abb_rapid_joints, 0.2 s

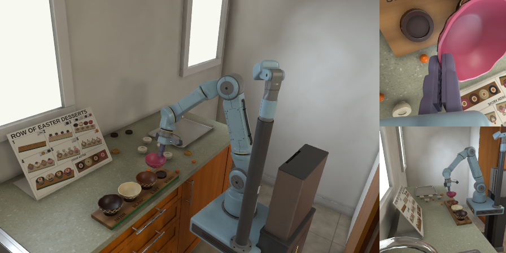R joints 5 14 19 119 9 56 -29, 433 154 137, -7 38 -92, -18 91 38, 1. Torso joints 510. Base. Camera -422 1034 884, 56 -71 -43, -76 -64 7
MoveAbsJ [4.6,14.3,19.3,119.4,9.3,56.4,-28.7], vmax, fine, tool0;
g_MoveTo 1.4;
Set_torso [510.5];
Set_base [0.0,0.0,0.0];

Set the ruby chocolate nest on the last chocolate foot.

MoveAbsJ [5.3,13.6,19.2,120.4,9.4,56.7,-29.8], vmax, fine, tool0;
g_MoveTo 0.0;
Set_base [0.0,0.1,0.0];
